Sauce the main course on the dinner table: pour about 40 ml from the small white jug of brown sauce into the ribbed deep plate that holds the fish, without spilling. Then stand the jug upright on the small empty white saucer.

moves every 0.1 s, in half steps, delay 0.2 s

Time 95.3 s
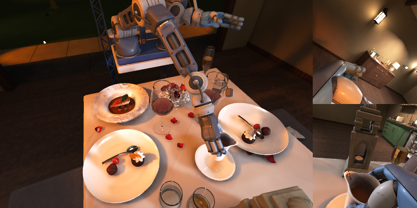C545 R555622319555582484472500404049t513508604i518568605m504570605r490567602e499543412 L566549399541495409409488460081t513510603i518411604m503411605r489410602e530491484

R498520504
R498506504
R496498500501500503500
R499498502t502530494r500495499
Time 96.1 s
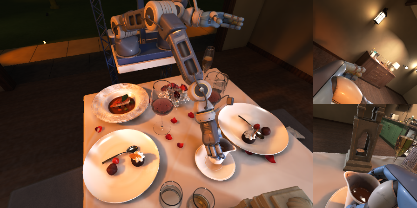C545 R556628319554582483469500405049t513508604i518568605m503570605r489566602e504547414 L566549399541495409409488460081t513510603i518411604m503411605r489410602e530491484

R495498502
hold
hold
hold
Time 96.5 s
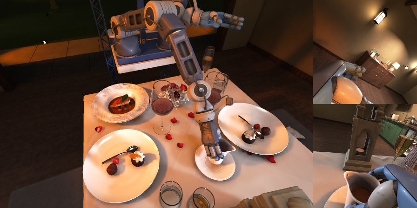C545 R556628319554583483469500405049t513508604i518568605m503570605r489566602e504547414 L566549399541495409409488460081t513510603i518411604m503411605r489410602e530491484

R499506502
R500516500501502503500
R500518500
R498514499501500503500
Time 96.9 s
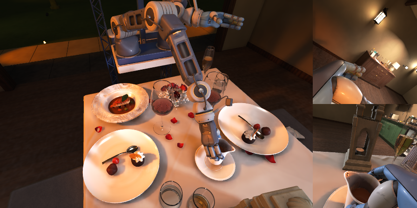C545 R556630319553583483469500405049t513508604i518568605m503570605r489566602e504549413 L566549399541495409409488460081t513510603i518411604m503411605r489410602e530491484

R501512503501500503500
R499508502
hold
hold
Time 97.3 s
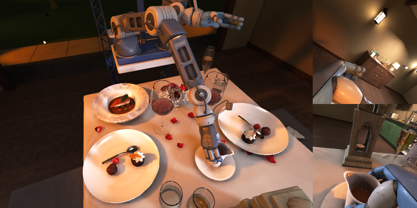C545 R556633319552584483468500405049t513507604i518568605m503570605r489566602e505551413 L566549399541495409409488460081t513510603i518411604m503411605r489410602e530491484

R499500502t500523497i499487498m501492499r501497499
Rt500508500i500496500m500497500r500499500
Rt500499500i500501500m500501500r500501500
Rt500497500i500503500m500503500r500503500
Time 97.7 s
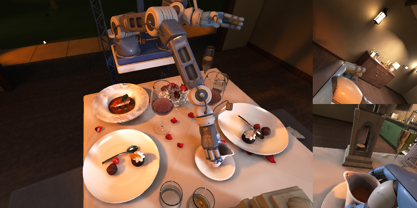C545 R556633319552584483468500405050t513507604i518568605m504570605r490566602e505551412 L566549399541495409409488460081t513510603i518411604m503411605r489410602e530491484

Rt500496500i500505500m500505500r500505500
Rt500486499i500517500m500516500r500517500
Rt499486499m500514500
Rt499491499
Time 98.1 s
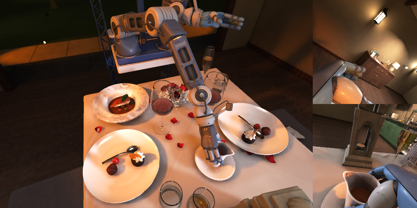C545 R556633319551584483468500405064t514500605i518576606m504577606r489574602e505552412 L566549399541495409409488460081t513510603i518411604m503411605r489410602e530491484

Rt499499500r500506500
Rr500503500
R498496504
R495488504
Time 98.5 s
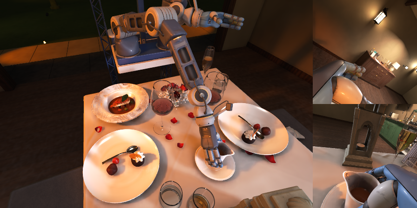C545 R556633319552584483468500405080t513492604i518587605m504587605r489586602e505552412 L566549399541495409409488460081t513510603i518411604m503411605r489410602e530491484

R493478505502500501500
R488470505
R486462504502502501500
R486456504
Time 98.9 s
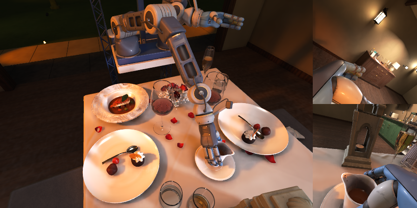C545 R554630320551584484468501405080t512492604i518587605m504587605r489587602e503548413 L566549399541495409409488460081t513510603i518411604m503411605r489410602e530491484

R485448503499500497500
R483428502497500494500e466452505
R479408500497500489500e459442510
R479398505494498486500e463434519
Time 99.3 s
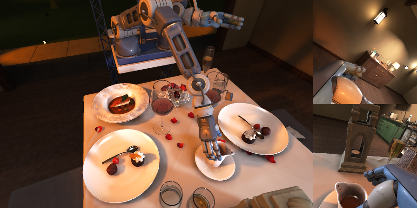C545 R551618320553583483468501405080t512492604i518587605m504587605r489587602e497539414 L566549399541495409409488460081t513510603i518411604m503411605r489410602e530491484

R479396509493496483500
R476402515493498483500
R474412516493500483500
R481432515494500486500
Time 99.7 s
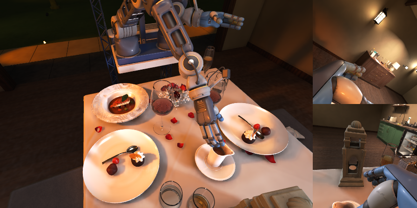C545 R547596321562575480469500405080t512492604i518587605m504587605r489587602e490524419 L566549399541495409409488460081t513510603i518411604m503411605r489410602e530491484

R483456511497502489500
R492478507
hold
hold
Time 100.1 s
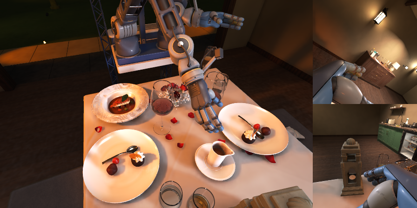C545 R544586323568570477468500405080t512492604i518587605m504587605r489587602e489518425 L566549399541495409409488460081t513510603i518411604m503411605r489410602e530491484

R499498502
hold
hold
hold
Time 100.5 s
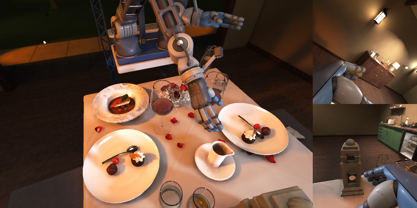C545 R544586323568570477468500405080t512492604i518587605m504587605r489587602e489518425 L566549399541495409409488460081t513510603i518411604m503411605r489410602e530491484

hold
hold
hold
hold
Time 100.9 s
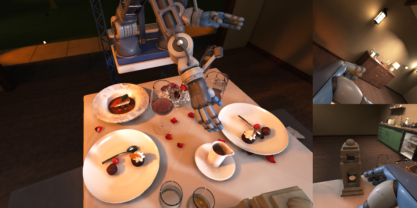C545 R544586323568570477468500405080t512492604i518587605m504587605r489587602e489518425 L566549399541495409409488460081t513510603i518411604m503411605r489410602e530491484

hold
hold
hold
hold
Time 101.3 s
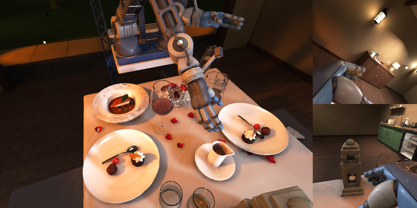C545 R544586323568570477468500405080t512492604i518587605m504587605r489587602e489518425 L566549399541495409409488460081t513510603i518411604m503411605r489410602e530491484

hold
hold
hold
hold
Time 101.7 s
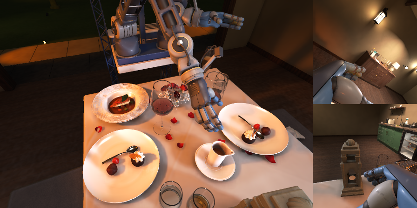C545 R544586323568570477468500405080t512492604i518587605m504587605r489587602e489518425 L566549399541495409409488460081t513510603i518411604m503411605r489410602e530491484

done
